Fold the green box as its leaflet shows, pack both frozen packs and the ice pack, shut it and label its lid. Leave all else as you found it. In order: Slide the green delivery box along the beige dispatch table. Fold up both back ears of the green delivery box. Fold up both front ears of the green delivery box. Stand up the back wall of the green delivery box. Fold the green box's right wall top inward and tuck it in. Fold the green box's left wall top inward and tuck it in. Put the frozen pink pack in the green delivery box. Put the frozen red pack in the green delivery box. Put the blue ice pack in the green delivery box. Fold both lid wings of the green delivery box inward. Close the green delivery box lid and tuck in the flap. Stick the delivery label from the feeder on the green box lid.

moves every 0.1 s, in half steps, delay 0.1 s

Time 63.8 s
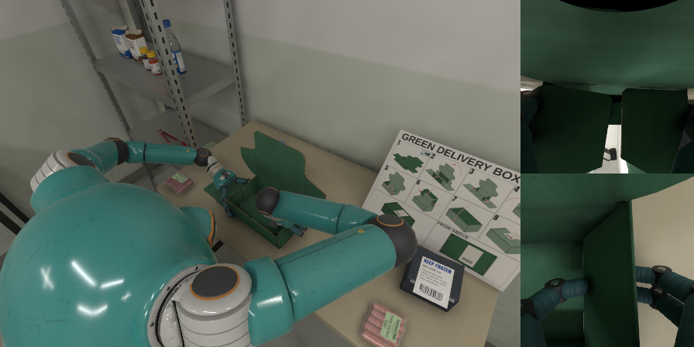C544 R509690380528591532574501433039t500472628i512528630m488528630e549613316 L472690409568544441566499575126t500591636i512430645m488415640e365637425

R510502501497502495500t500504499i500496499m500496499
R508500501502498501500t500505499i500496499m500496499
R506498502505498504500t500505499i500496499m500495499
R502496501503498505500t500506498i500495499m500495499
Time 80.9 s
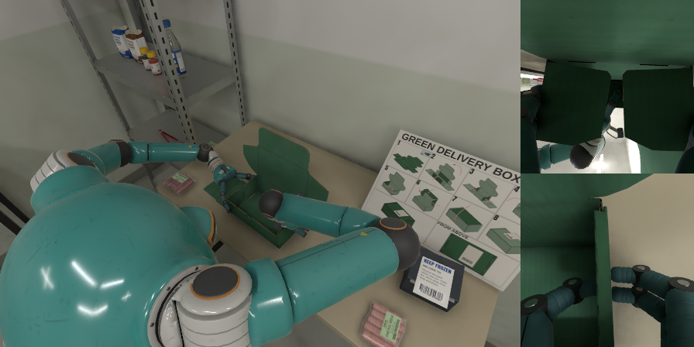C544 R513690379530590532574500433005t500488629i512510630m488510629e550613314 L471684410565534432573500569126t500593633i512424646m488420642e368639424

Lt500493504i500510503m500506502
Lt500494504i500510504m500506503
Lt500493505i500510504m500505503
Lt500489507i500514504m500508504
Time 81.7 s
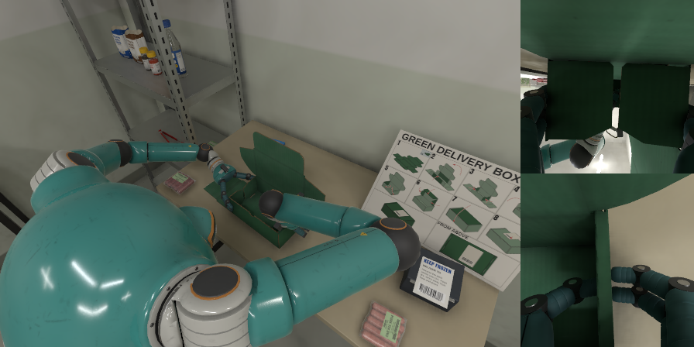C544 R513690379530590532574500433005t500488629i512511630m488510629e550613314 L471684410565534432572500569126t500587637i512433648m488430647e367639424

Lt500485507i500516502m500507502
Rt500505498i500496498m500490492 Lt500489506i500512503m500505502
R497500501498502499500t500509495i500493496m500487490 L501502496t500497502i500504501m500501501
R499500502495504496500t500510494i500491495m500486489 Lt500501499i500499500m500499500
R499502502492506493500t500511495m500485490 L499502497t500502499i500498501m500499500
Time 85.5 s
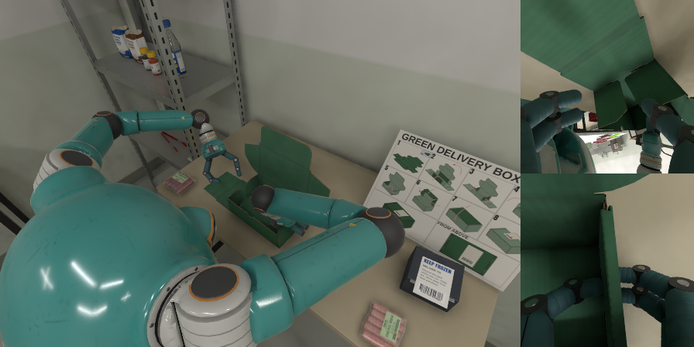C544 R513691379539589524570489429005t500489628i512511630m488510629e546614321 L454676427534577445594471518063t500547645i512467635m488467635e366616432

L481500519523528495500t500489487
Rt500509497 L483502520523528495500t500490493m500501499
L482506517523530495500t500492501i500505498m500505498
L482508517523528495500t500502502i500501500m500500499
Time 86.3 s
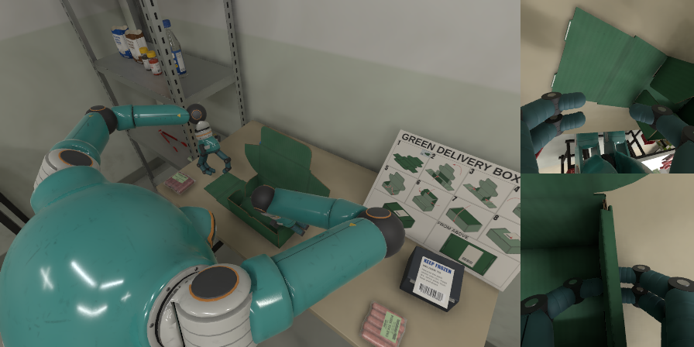C544 R513691379539589524570489429005t500489628i512510630m488510629e546614321 L446678435522591464588466467044t500531631i512471630m488470630e363612433

L482512517523528495500
L481514519523528495500
L484522516521526494500e486490497
L485530514518520496500e489496496
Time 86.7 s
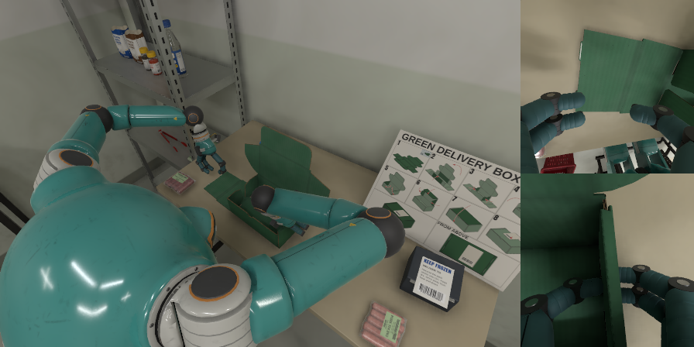C544 R513691379539589524570489429005t500489628i512510630m488510629e546614321 L442681439519595476577470444045t500532630i512470630m488469631e360611432

L490532509511512498500
L497534503
L500536500
L500530500
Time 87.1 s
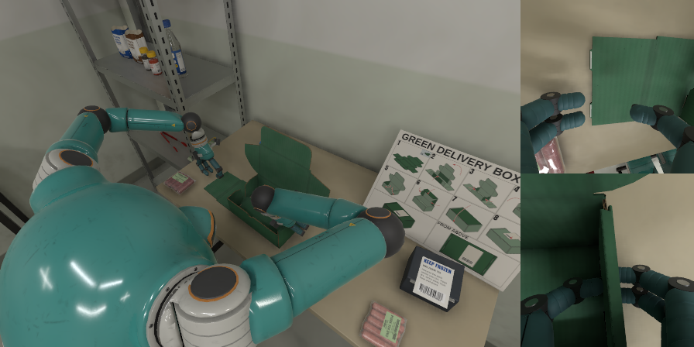C544 R513691379539589524570489429005t500489628i512510630m488510629e546614321 L439688441519597482570474434045t500532630i512470630m488469631e359612431

L500518500
hold
hold
hold
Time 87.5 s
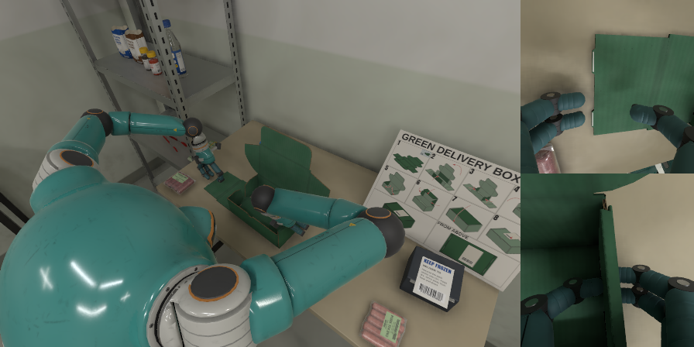C544 R513691379539589524570489429005t500489628i512510630m488510629e546614321 L439692440519597482570474434045t500532630i512470630m488469631e360614431

R501512498497502501500t500514493i500486492m500481485 L510462491503500497500t500504506i500490511m500491511
R501510498496500505500t500515492i500485491m500480484 L519424475507498492500t500511514i500488515m500489515
R501510498497498508500 L527412450503490492500t500514515
R501510498499498508500 L533426429491482495500t500510509i500493506m500493506
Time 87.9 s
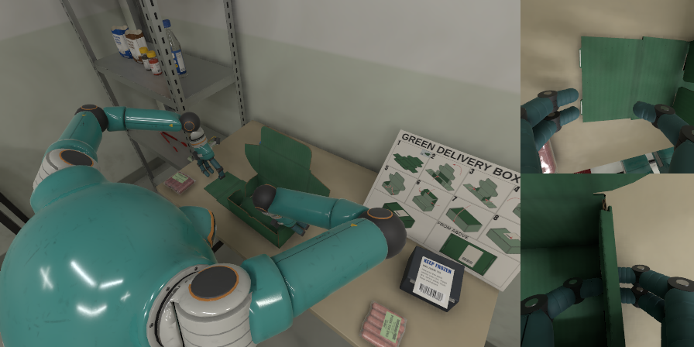C544 R513691379537590524570490430005t500489628i512510630m488510629e547614320 L442682437523596485570473434064t500540640i512459643m488459643e358610431

R501508498501496509500 L531448433477472500500
R499506497502496511500 L528470448464464507500
R499504497503496510500 L527484458457462509500
R499502497504496508500 L525488464456462511500
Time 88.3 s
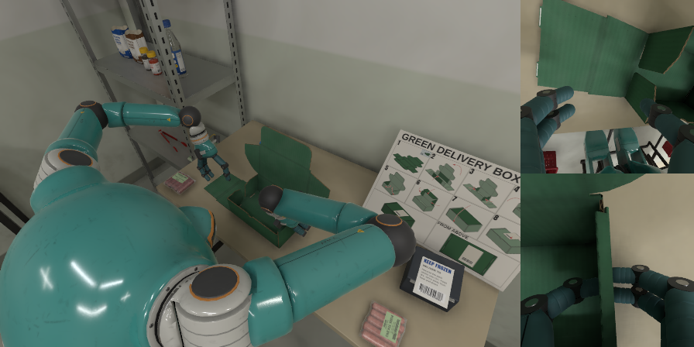C544 R513691379529592527573497432004t500488629i512509629m488509628e549613316 L448671423526593473583465458076t500547646i512454646m488454647e359607432

R498500499 L525488464456464511500
Rt500517490i500487492 L523488463456464511500
L523490463456464511500
L522490465456464511500
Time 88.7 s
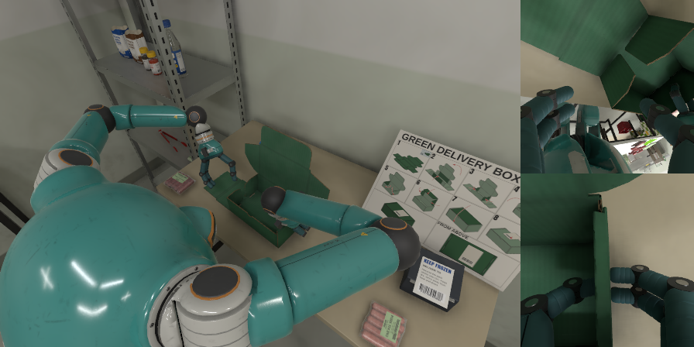C544 R513690379527592529574500432004t500488629i512509629m488509628e550613314 L454668415529582451593464495076t500547646i512454646m488454647e363611433

R501502498 L521490463456462511500e501514498
L521490463458462511500
L521492463458464511500
L522492459457464509500
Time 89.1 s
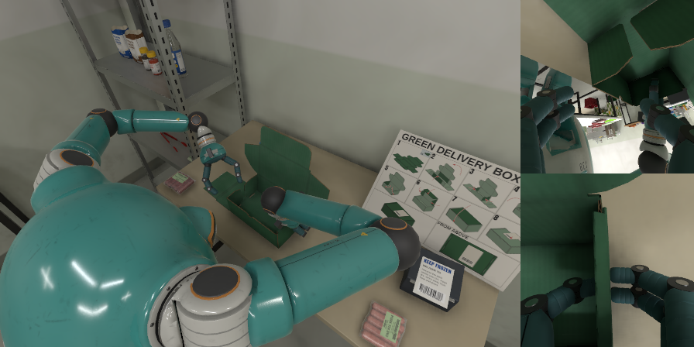C544 R513690379527592529574500432004t500488629i512509629m488509628e550613314 L459665406539567436592476531076t500547646i512454646m488454647e363614432

L526492456459462509500
L527494452458462511500
L529496446458462511500
Ri500487493 L531498441458462511500
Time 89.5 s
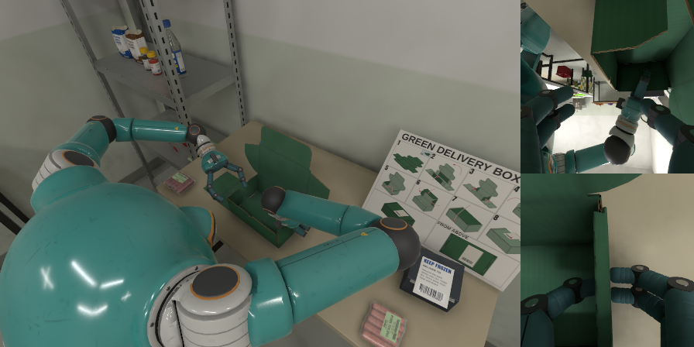C544 R513690379527592529574500433004t500488629i512509629m488509628e550613314 L465663396553549431580498560076t500547646i512454646m488454647e361619430

L534498438459462509500
L535498434459462509500
L536498432458462511500
L538500431460462512500
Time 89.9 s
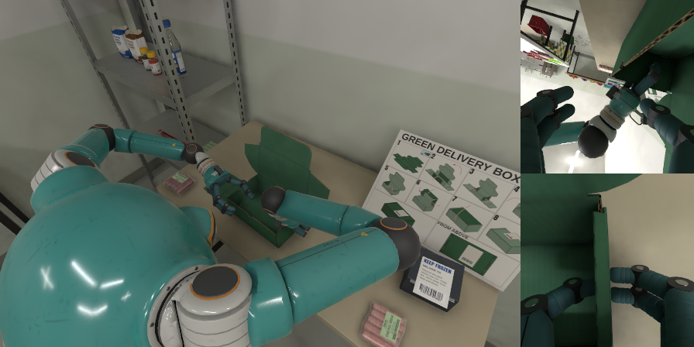C544 R513690379527592529574500432004t500488629i512509629m488509628e550613314 L472662382569533435560526576076t500547646i512454646m488454647e359626428

L546502427461462510500
L557500426463466509500
L563502433473476506500
L568506443482486502500
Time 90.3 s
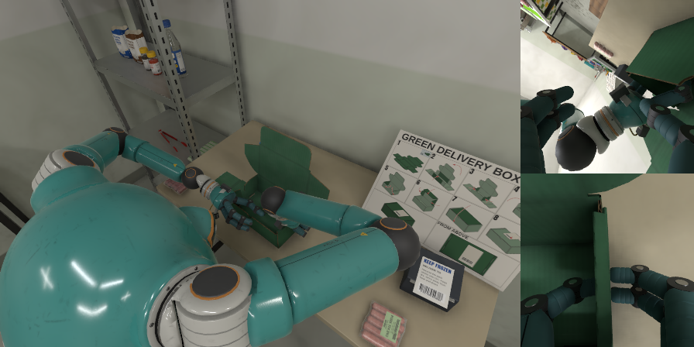C544 R513690379527592529574500432004t500488629i512509629m488509628e550613314 L483662367582521447537552577076t500547646i512454646m488454647e368630429

L571508448487492500500
L565508452490494499500
L539506471
Rt500517489i500488494 L513502492
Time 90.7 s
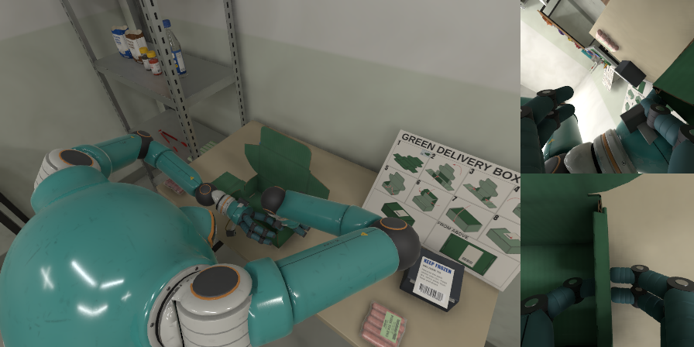C544 R513691379527592529574500432004t500488629i512509629m488509628e550613314 L497663355585516450532559574076t500547646i512454646m488454647e388635428

hold
hold
hold
Rt500516490i500489495m500483487 L501502503
Rt500513493i500492497m500486489 L503506503
